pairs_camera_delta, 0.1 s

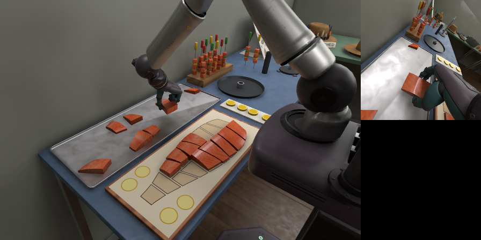R -55 -64 941, -11 76 65, 73 -38 57, 47, tips 15 16 124, 24 78 125, 6 78 125, -10 41 60, -21 40 55. Base. Camera 571, 2 -82 -57

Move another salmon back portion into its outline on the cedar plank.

position x=+66 y=+26 z=-35 rotation rx=-0.2 ry=-1.4 rz=-1.4 grip=-15 thumb thumb_x=+0 thumb_y=+3 thumb_z=+0 index index_x=-1 index_y=-2 index_z=-1 middle middle_x=+0 middle_y=-2 middle_z=+0 ring ring_x=+0 ring_y=+0 ring_z=+0 little little_x=+0 little_y=+0 little_z=+0 | base forward=+0 left=+0 turn_left=+0.0
